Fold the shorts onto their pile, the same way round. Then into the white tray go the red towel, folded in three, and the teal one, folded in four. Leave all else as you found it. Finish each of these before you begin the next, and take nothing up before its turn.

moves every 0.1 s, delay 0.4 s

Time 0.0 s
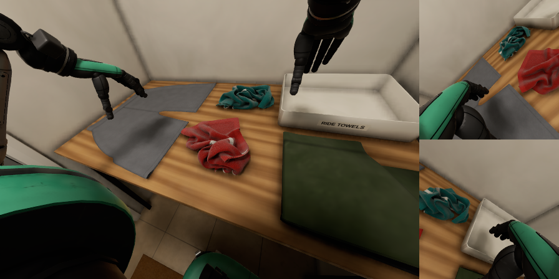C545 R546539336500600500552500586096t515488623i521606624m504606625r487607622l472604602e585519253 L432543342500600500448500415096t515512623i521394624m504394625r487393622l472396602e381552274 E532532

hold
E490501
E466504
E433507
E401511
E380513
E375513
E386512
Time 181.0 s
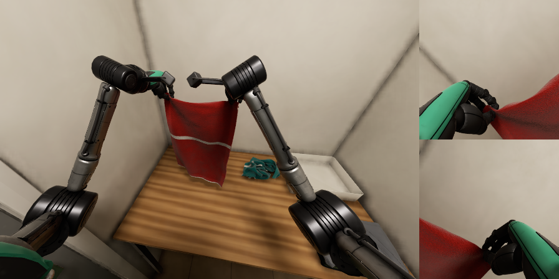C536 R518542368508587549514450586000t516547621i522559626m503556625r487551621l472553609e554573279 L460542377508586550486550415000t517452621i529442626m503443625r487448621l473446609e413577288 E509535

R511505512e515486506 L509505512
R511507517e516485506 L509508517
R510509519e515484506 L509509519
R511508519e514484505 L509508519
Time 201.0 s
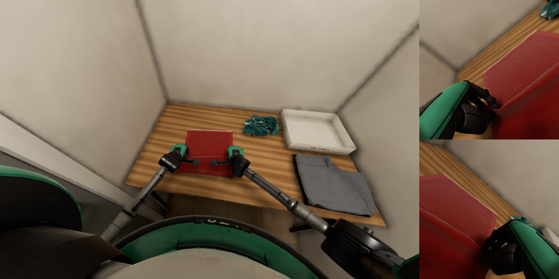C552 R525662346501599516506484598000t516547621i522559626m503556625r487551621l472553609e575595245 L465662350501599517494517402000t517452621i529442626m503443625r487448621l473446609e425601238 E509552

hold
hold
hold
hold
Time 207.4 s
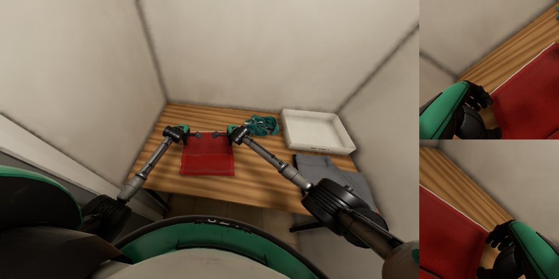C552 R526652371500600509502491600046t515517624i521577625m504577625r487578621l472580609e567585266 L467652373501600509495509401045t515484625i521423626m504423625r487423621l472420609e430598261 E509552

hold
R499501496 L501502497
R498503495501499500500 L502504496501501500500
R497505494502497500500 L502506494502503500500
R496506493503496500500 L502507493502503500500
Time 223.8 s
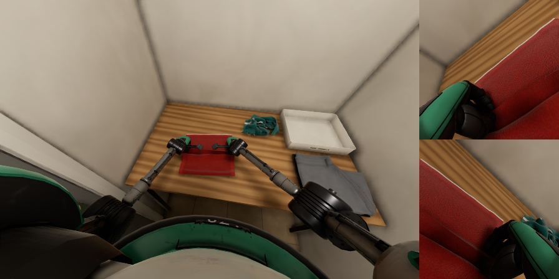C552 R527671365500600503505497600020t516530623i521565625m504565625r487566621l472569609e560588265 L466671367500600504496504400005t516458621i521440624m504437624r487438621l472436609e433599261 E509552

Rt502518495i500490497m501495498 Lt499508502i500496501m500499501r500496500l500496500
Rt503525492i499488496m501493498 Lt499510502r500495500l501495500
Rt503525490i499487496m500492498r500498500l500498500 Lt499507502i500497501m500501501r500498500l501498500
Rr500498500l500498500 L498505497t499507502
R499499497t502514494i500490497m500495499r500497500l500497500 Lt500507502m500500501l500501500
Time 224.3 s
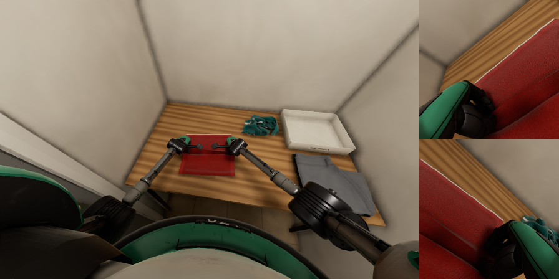C552 R527671365500600502504498600020t515530624i521564625m504565625r487563622l472565609e560588265 L466671367500600505496505400007t516461622i521441624m504437624r487440621l472438609e433599261 E509552

Rt501511496i500491498r500497500l500497500 Lt500508502
R499500497t501506498i500493499m500497500r500497500l500497500 Li500498501m500499501
Rt500502500i500495499 L498505496t500508502i500497501
Rt500500501i500497499m500498500r500498500l500498500 Lt500508502
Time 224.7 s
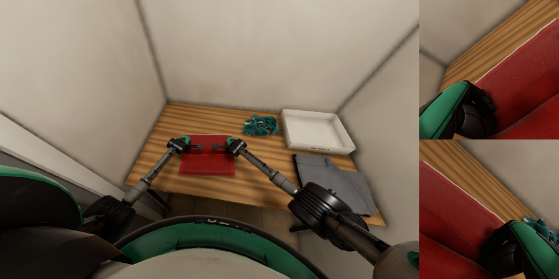C552 R526671365500600503504497600001t516543621i520559624m504559624r487559622l472561609e560588265 L466670367500600504496504400011t515465623i521439625m504439625r487437621l473435609e433599261 E509552

Rt499498501i500498500m500499501r500498500 Lt500508502
Lt500502501i500501500m500501500r500503500l500503500
Rt499496501i500499500m500500501r500501500l500501500 Lt500494498i500505499m500503499r500507500l500507500
Rt499494502i500501501m500502501r500504500l500504500 Lt501487496i500508498m500504498
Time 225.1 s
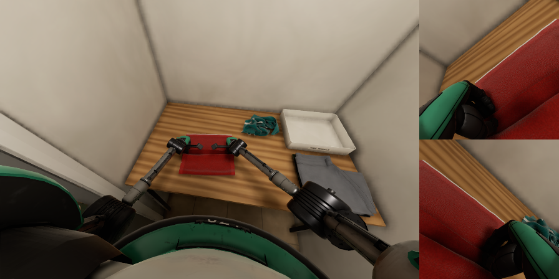C552 R526671365500600503504497600002t516542622i521558625m504558624r487556622l472558609e559588265 L467670368501600504496504400014t515467624i521438626m504438626r487437621l473435609e433599261 E509552

Rt499493502i500502501m500503501r500506500l500505500 Lt501486495i500508497m500504498
R497499496t499495502m500501501r500501500l500501500 Lt502486495i500507497m500504499
Rt499500500i500499499m500499500r500495500l500495500 Lt502480491i499511495m500506498
R496499496t500506498i500496498m500498499 Lt502480491i499512496
R496498496t500507497i500495498m500497499 Lr500501500l500501500
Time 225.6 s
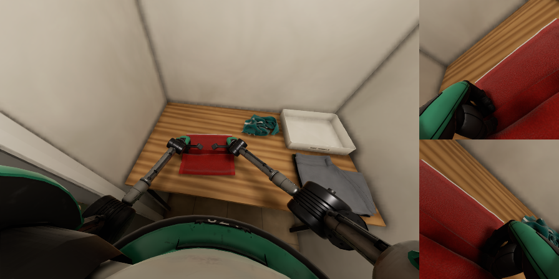C552 R527671365500600503504497600003t516540622i521558625m504557625r487556622l472558609e560588265 L466670367500600504496504400007t515463623i521442625m504441624r487443621l472441609e433599261 E509552

Rt500511496i500493498m500497499 L499505497t503475487i499516494m501507497
R496499497t502521491i499487496m500494498 Lt503474487r500502500l500502500
Rt503525488i499485494m500493497 Lt503475488
Rr500499500 Lt503476489i500515494m500506498
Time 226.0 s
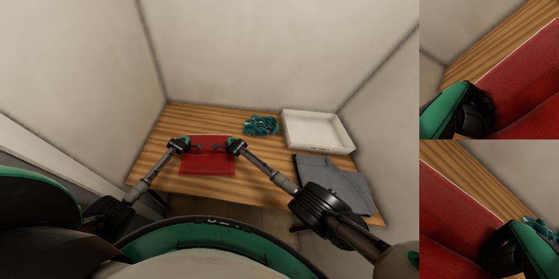C552 R527671365500600503504497600003t516540623i521557625m504557624r487555622l472557609e560588265 L466671367500600504496504400001t516459622i521442624m504443624r488444621l473442609e433599261 E509552

Rt502522490i499487495m501493498l501499500 Lt503478490r500501500l500501500
Rt501519492i499488495m501494498r500498500 Lt502480491i500514495r500501500
Rt501516493i499489496l500498500 Lt502482492m500505498r500501500l500501500
R496500497t501513495i500491497m500495498 Lt501484493i499512496m500504499
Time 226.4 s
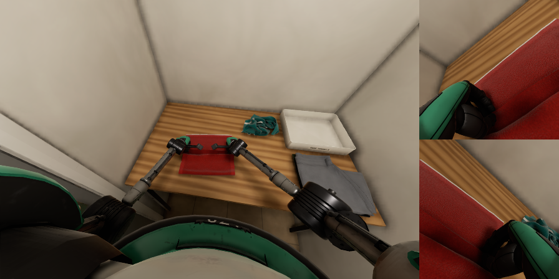C552 R526671365500600503504497600000t516541622i521556625m504556624r487554622l472555609e560588265 L466671367500600504496504400000t516458622i520442625m504444623r487446621l472444609e433599261 E509552

Rt501519492i500488495m500494497 L499505498t502477489i499516494m500506498r500501500
R497499497t503531484i499481492m500490496 Lt504468482i498521491m501509496
R496499497t504534480i498479490m501489495 Lt504467481l500501500
Lt504467481i496521491m501510496r500501500
Rt504534480r500499500 Lt504467481l500501500
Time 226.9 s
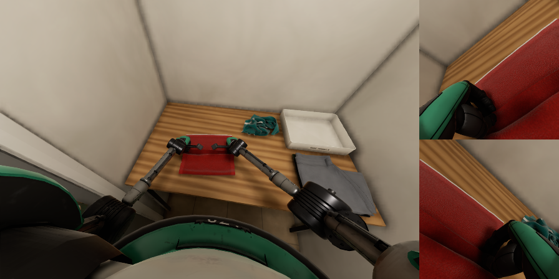C552 R527671365500600503504497600000t516541623i521557625m504556624r487552622l472553609e560588265 L466671367500600504496504400000t516459622i521442625m504445624r488447621l472445609e433599261 E509552

R495498497 Lr500501500l500501500
Rl500499500 Lt506467481i498522490m500511496r500501500l500501500
Ri496478490m499488495 Lm500511495r500501500l500501500
L496505497r500501500l500501500
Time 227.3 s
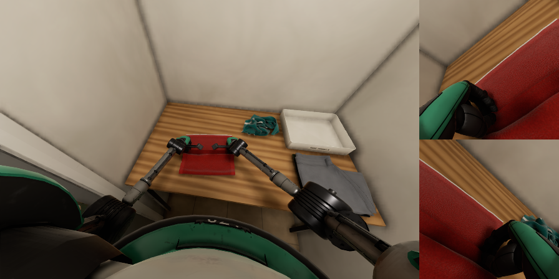C552 R527671365500600503505497600000t518542623i523557625m505556625r487552622l472553609e560588265 L467671368501600504496504400000t515457622i523444625m505445624r487448621l472446609e433599262 E509552

L496505497t507466480i499523489m501511495r500501500
R497499497t505535480i499477490m502488495r500499500l500499500 Ll500501500
hold
Ri499477489r500499500 Lt507466480
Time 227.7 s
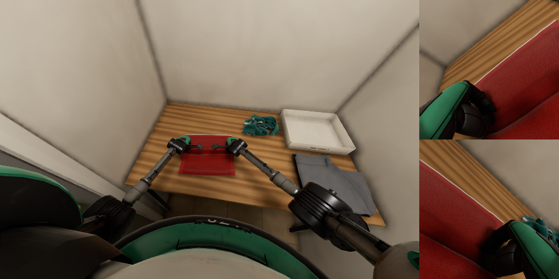C552 R526671365500600503504497600000t517542623i521557625m504556625r487551622l472552609e560588265 L467670367501600504496504400000t513457622i520444625m504445625r487449621l472448609e433599261 E509552

Rt504536479m500488494r500499500
Ri497477489l500499500
L497504497
R497496496t504536479m502488494 L497501497
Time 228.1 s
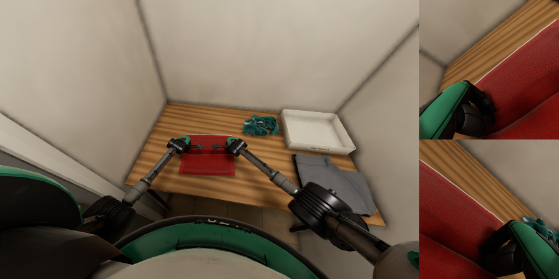C552 R527671365500600503504497600000t517541623i522556626m505555625r487550622l472551609e560588265 L467670367501600504496504400000t513457622i521444625m504445625r487450621l472449609e432599261 E509552

R497491496r500499500 L497498498e503493520
R496486497501499500500 L498492498499499501500
R498483497 L498486498r500501500
R500481496 L500482497499500500500
R501478497 L500480498
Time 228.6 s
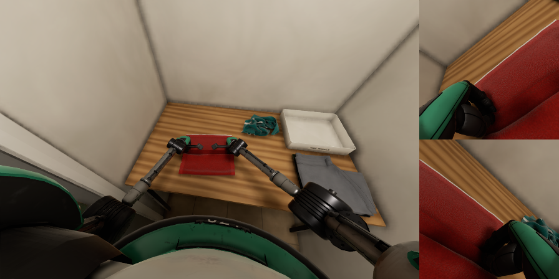C552 R527671365500600503504497600000t517542623i522556626m503555625r487549622l472551609e560588265 L467670367501600504496504400000t513457622i521444625m504445625r487450621l472449609e432599261 E509552

R500478497500500500500 L500479499
R500478498 L500479499
R500478498 L500478499
R501478498501501500500 L499478500501501500500
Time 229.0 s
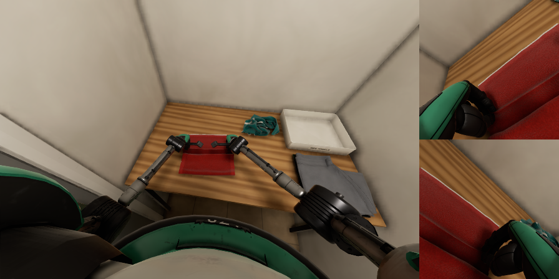C552 R526664364500600504504496600000t518542623i522556626m505555625r487548622l472551609e564588263 L466665366500600503497503400000t513457622i521444625m504445625r487451621l472449609e430598260 E509552

R500478498 L499478501
R500479498500501500500 L500479500500501500500
R500479499500501500500 L500478501500501500500
R500479499e497489515 L500478501501501500500
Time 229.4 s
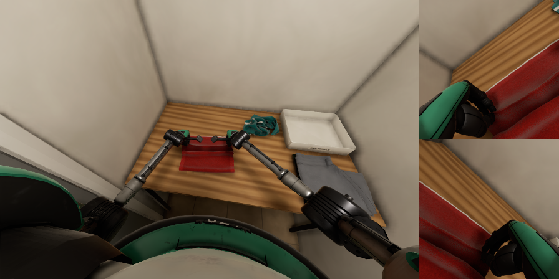C552 R526654364500600504504496600000t518542623i522556626m505555625r487548622l472551609e568588262 L467656367500600502496502400000t513457622i521444625m504445625r487451621l472449609e428598260 E509552

R500478498500501500500 L500479501501501500500
R501478498501501500500 L499479500
R500479498501501500500 L499479501500501500500
R500479499 L500479501501501500500
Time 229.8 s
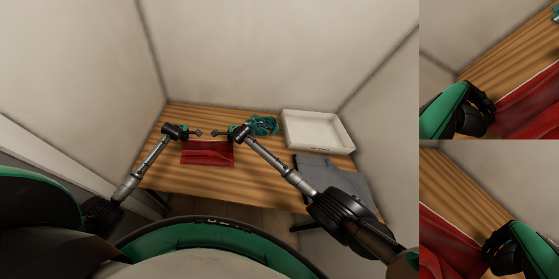C552 R526645365500600505505495600000t518542623i522557626m505555625r487548622l472551609e570587262 L467646368500600503495503400000t513457622i521444625m504445625r487451621l472449609e426597261 E509552

R501479500500501499500 L501479502501501500500
R501479500501501499500 L500479503501501500500
R500479500501501500500 L500479503501501500500
R501479500501501500500 L500479503501501500500
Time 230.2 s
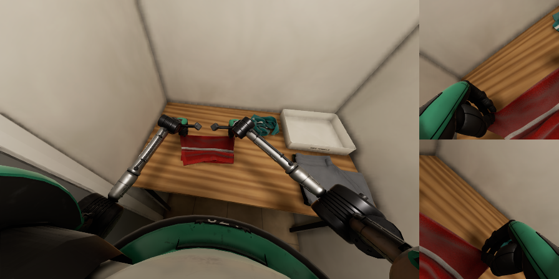C552 R526636365500600506507494600000t518542623i522557626m505555625r487548622l472551609e573586262 L467637369500600504493504400000t513457622i521444625m504445625r487451621l472449609e425597262 E509552

R501479501501501500500 L501479503501501500500
R501479501501501500500 L501479503501501499500
R500479501501501500500 L501479503501501499500
R501480501501501499500e494488517 L500480504501501500500e505489524
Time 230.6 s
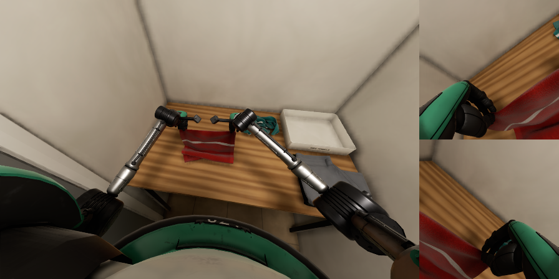C552 R526626366500600507508493599000t518542623i522557626m505555625r487548622l472551609e574584264 L467627371500600506492506401000t513457622i521444626m504445625r487451621l472449609e424596265 E509552

R500479502501501499500e494487517 L500480504501501500500
R501479502501502500500 L500479504502501500500
R500479501501501500500 L501479503
R500479501501501500500 L501479503501501500500
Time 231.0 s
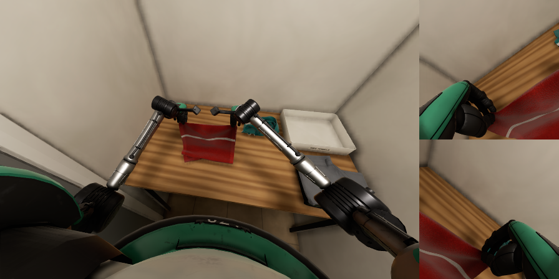C552 R526617367500600509510491599000t518542623i522557626m505555625r487548622l472551609e575583266 L468618373501600507490507401000t513457622i521444626m504445625r487451621l472449609e425594268 E509552

R501479501501501500500 L501479503501501500500
R501479502502501500500 L500479504502501499500
R500479502 L500479504
R500479502501500499500 L500480503501501500500
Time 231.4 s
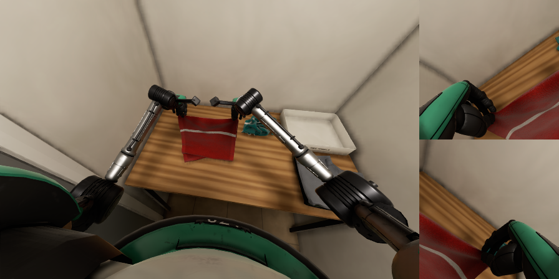C552 R526608369501599511512489599000t518542623i522557626m505555625r487548622l472551609e575580269 L468609375500600509489509401000t513457622i521444626m504445625r487451621l472449609e424592272 E509552

R501479502501501499500 L500479504501501500500t507466480
R501480502502501500500 L500479504502501500500
R500479502 L501479504
R500479502501501500500 L501479503502501499500
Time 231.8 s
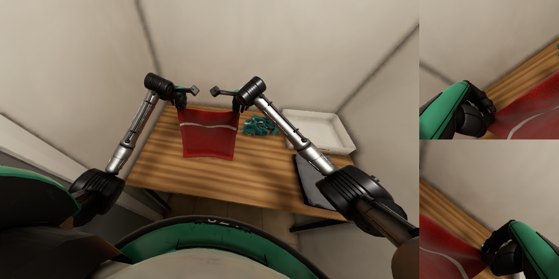C552 R527598370501599513513487598000t518542623i522557626m505555625r487548622l472551609e575577271 L468600378501599511487511401000t513457622i521444626m504445625r487451621l472449609e425589277 E509552

R501479503502501499500 L500480503
R501480503 L500480504
R500482502501500500500 L501482504501500500500
R500485501501500500500e494485513 L501485502502501500500
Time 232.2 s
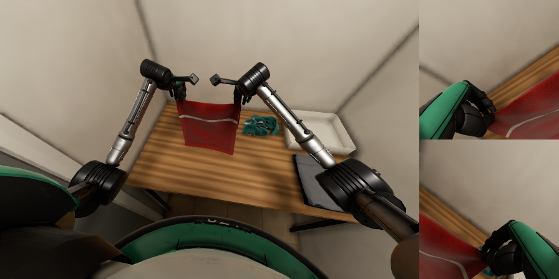C552 R527589372502599515514485598000t518542623i522557626m505555625r487548622l472551609e574574274 L469590380501599513486513402000t513457622i521444626m504445625r487451621l472449609e426586281 E509552

R500489501 L500489501
R501492500501501500500 L499493500
L499496499
hold
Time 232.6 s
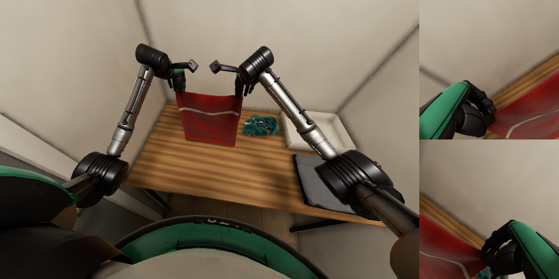C552 R527581374502599516515483598000t518542623i522557626m505555625r487548622l472551609e573571277 L469582383502599515485515402000t513457622i521444626m504445625r487451621l472449609e427583286 E509552

hold
hold
L500501498
hold
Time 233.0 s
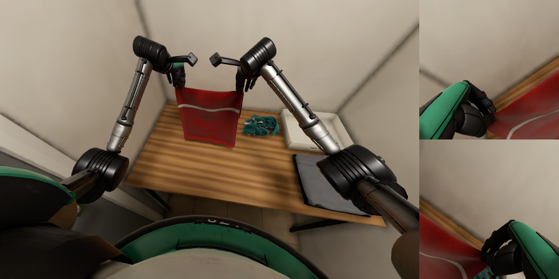C552 R528577375502598518515482597000t518542623i522557626m505555625r487548622l472551609e573568279 L469578384502599516485516403000t513457622i521444626m504445625r487451621l472449609e427581287 E509552

hold
hold
hold
hold
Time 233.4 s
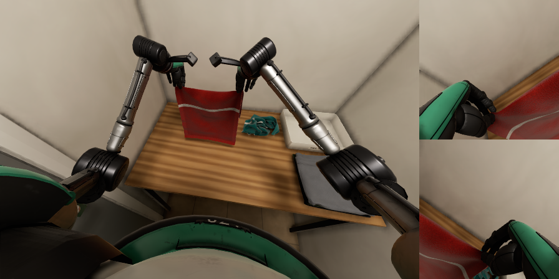C552 R528577375502598518515482597000t518542623i522557626m505555625r487548622l472551609e573568279 L469578384502599516485516403000t513457622i521444626m504445625r487451621l472449609e427581287 E509552

R500500497
hold
hold
hold
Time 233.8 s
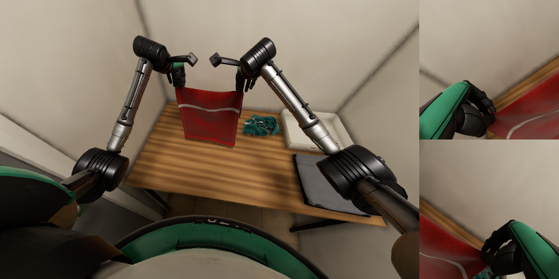C552 R528577375502598518515482597000t518542623i522557626m505555625r487548622l472551609e573568279 L469578384502599516485516403000t513457622i521444626m504445625r487451621l472449609e427581287 E509552

R499500498
hold
E500495
E500481
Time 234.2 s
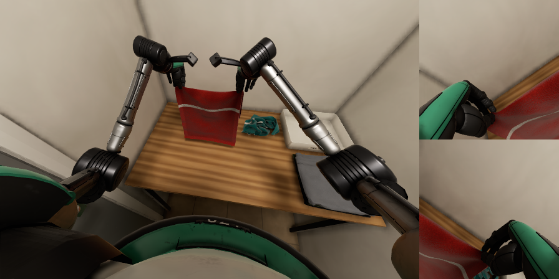C552 R528577375502598518515482597000t518542623i522557626m505555625r487548622l472551609e574569279 L469578384502599516485516403000t513457622i521444626m504445625r487451621l472449609e427581287 E509552

E500466
E500464
hold
hold
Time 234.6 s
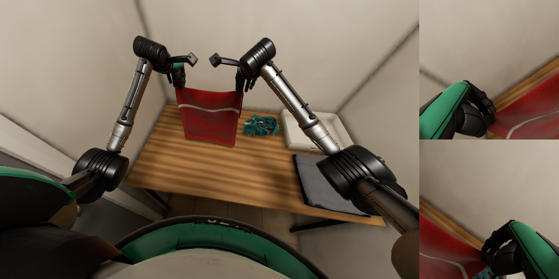C552 R527577375502598518515482597000t518542623i522557626m505555625r487548622l472551609e573569279 L469578384502599516485516403000t513457622i521444626m504445625r487451621l472449609e427581287 E509551

hold
hold
hold
hold
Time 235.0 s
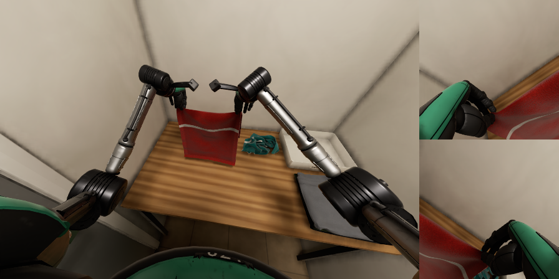C545 R528579373502598518516482597000t518542623i522557626m505555625r487548622l472551609e573571276 L470580382502599516484516403000t513457622i521444626m504445625r487451621l472449609e427584285 E509544

hold
hold
hold
R501503500 L500503500
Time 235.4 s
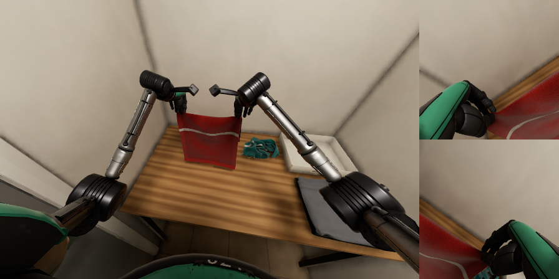C544 R528579373502598518516482597000t518542623i522557626m505555625r487548622l472551609e573571276 L470581382502599516484516403000t513457622i521444626m504445625r487451621l472449609e427584285 E509543

R502507503 L501507503
R503512505499500500500 L502511506
R503515507 L502514508m501512494
R503518507499500500500 L501516507499500500500
R503520505498500500500 L501518505
R502520502498500500500 L501518502499500500500
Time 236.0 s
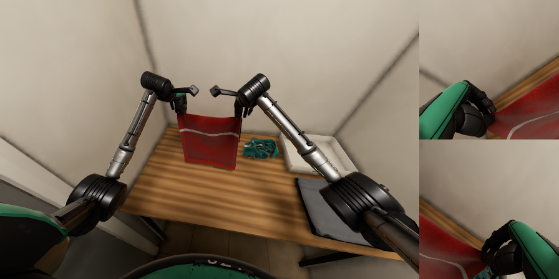C544 R528581374502598518516482597000t518542623i522557626m505555625r487548622l472551609e573571276 L470582383502599516484516403000t513457622i521444626m504445625r487451621l472449609e428584285 E509543

R501519498498500500500 L500518499499500500500
R500518494498500500500 L499518494499500500500
R499518490498500500500 L498518490498500500500
R498517485498500500500 L497517486498500500500
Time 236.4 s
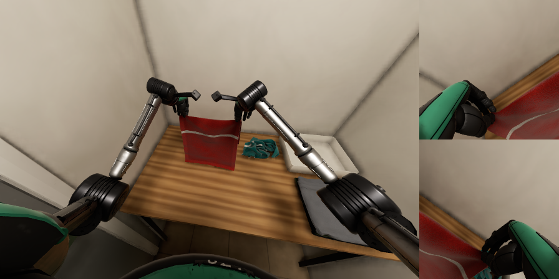C544 R529588377502599515515485598000t518542623i522557626m505555625r487548622l472551609e572572276 L471588386502599515484515402000t513457622i521444626m504445625r487451621l472449609e429584285 E509543

R498517482498500501500 L497516482498500500500
R497516480497500501500 L497517479497499500500
R497516478497500500500 L496517479497499500500
R497516478497500500500 L496516479497500501500
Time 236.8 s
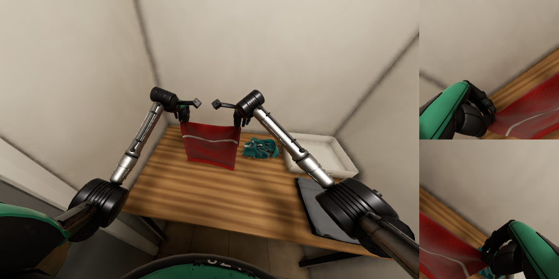C544 R529596376502599512515488598000t518542623i522557626m505555625r487548622l472551609e572575274 L471596385502599512484512402000t513457622i521444626m504445625r487451621l472449609e428587282 E509543

R497516479497500500500 L496516479497500501500
R497515480497500500500 L497516480497500500500
R498515481497500500500 L497516481497500500500
R498515482497500501500e498500500 L497515482497500500500
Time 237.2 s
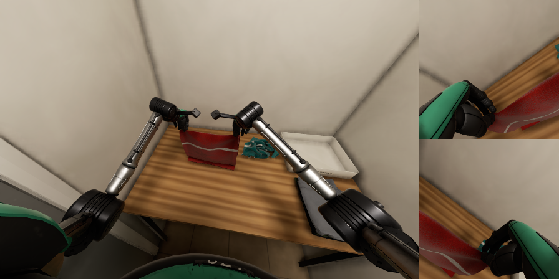C544 R528603368501600508515492598000t518542623i522557626m505555625r487548622l472551609e574579269 L470603378502600509485509402000t513457622i521444626m504445625r487451621l472449609e426591276 E509543

R498515482497500501500 L497515482496500501500
R497515481497500500500 L497515481496500501500
R497515481496500500500 L497515481497500501500
R497514481496500500500 L496514481497500500500
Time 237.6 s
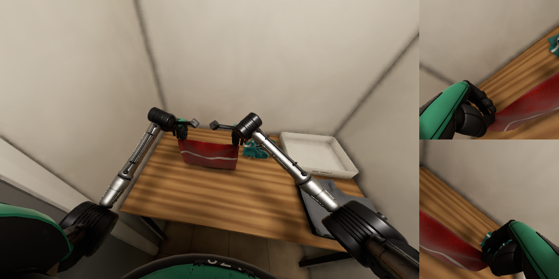C544 R527610360501600504515496599000t518542623i522557626m505555625r487548622l472551609e575583265 L468610370501600504485504401000t513457622i521444626m504445625r487451621l472449609e423594270 E509543

R498514481497500500500 L496514481496500500500
R498514481497500501500 L497514480496500500500
R497514481496500501500m500488494 L497514480497500501500
R497514480496500500500 L497515480497500501500
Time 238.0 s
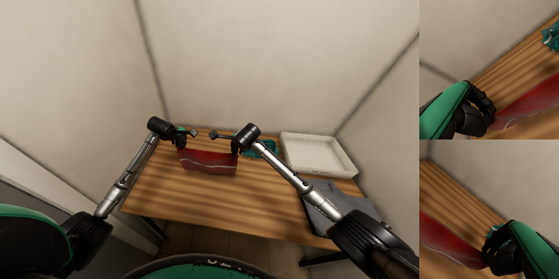C544 R526616353500600499515501599000t518542623i522557626m505555625r487548622l472551609e577586261 L467616362500600499485499401000t513457622i521444626m504445625r487451621l472449609e421596265 E509543

R497514480497500500500t503536479 L497515480497500501500
R498514480497500500500 L496514480497500500500
R497513480497500500500 L496513481497500500500
R497513480497500500500i497476488 L497514481496500501500
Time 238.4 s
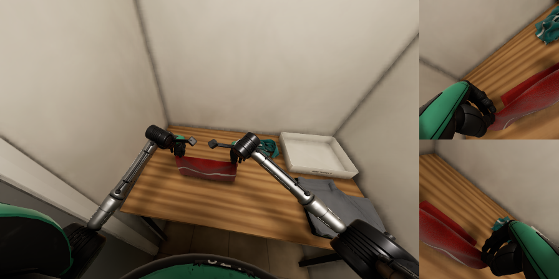C544 R525622345499600494515506599000t518542623i522557626m504554625r487548622l472551609e578589257 L466622354499600494485494401000t513457622i521444626m504445625r487451621l472449609e419598259 E509543

R497514480496500501500 L497514480496500501500
R497513481496500501500 L497513479497500500500
R498513480497500500500e499500502 L496513480497500500500
R498513480497500500500 L496513480497500501500
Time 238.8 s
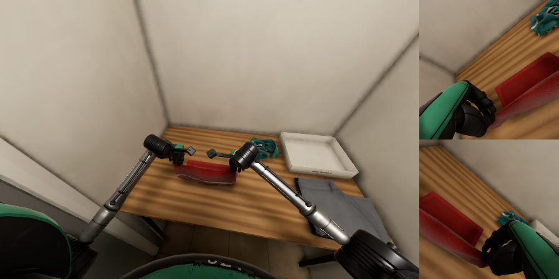C544 R523628337499599490515510598000t518543623i522557626m504553625r487548622l472551609e579591252 L464628347499599490485490402000t513457622i521444626m504445625r487451621l472449609e417599253 E509543

R497513480497500500500 L496513480497500501500
R497511481497500500500 L497512481497500501500
R498510484497500500500 L497510484497500500500
R498508487 L498508487498500500500
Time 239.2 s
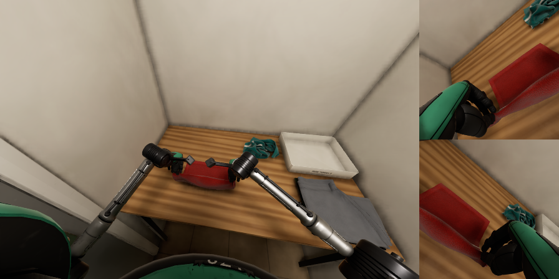C544 R522633329498599485516515598000t519543623i523557626m504552625r487548622l472551609e580593248 L463633338498599485485485402000t513457622i521444626m504445625r487451621l472449609e415599247 E509543

R499505491499499500500 L498506490
R500503494 L499504494
R500502497
hold
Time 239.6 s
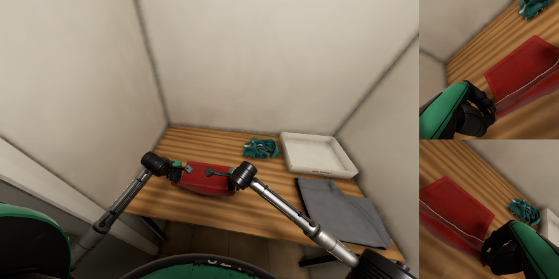C544 R521638322497598481516520597000t519542623i523557626m504552624r487548622l472551609e581594244 L462638331497598481485480403000t513457622i521444626m504445625r487451621l472449609e413599242 E509543

hold
hold
hold
hold
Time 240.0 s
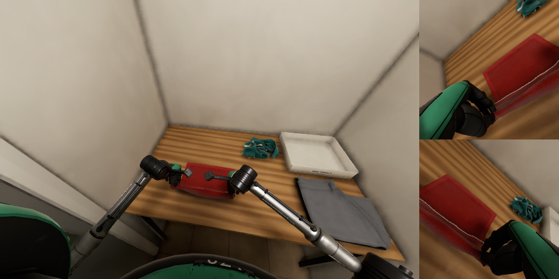C544 R520639319497598480515521597000t519542623i523557626m504552624r487548622l472551609e581595243 L462639329497598480485480403000t513457622i521444626m504445625r487451621l472449609e412599240 E509543

L499501498
hold
hold
E500506
E500521
E500535
E500536
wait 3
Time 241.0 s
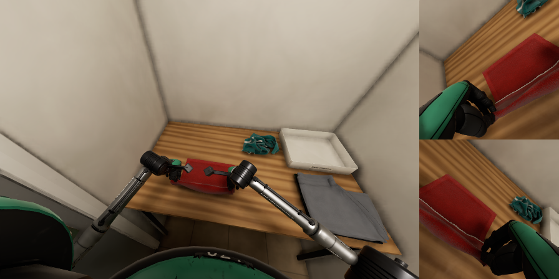C546 R520638320497598480515521597000t519542623i523557626m504552624r487548622l472551609e581594244 L462638330497598480485480403000t513457622i521444626m504445625r487451621l472449609e412598240 E509546

hold
hold
hold
hold
